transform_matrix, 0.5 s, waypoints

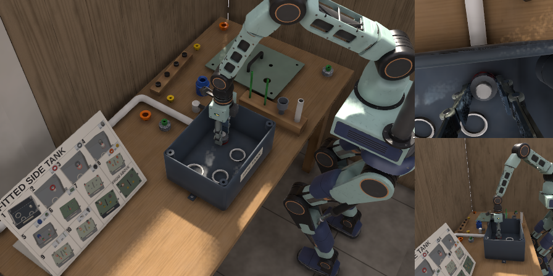R 451 216 38, 0 0 -100, 15 -99 0, 44. Base. Camera -113 1114 1324, 36 -52 -78, -82 -57 -1
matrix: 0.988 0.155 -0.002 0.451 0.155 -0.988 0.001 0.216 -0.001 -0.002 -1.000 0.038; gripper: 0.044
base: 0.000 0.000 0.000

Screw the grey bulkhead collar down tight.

matrix: 0.615 -0.788 0.002 0.451 -0.788 -0.615 -0.004 0.216 0.005 0.001 -1.000 0.038; gripper: 0.035
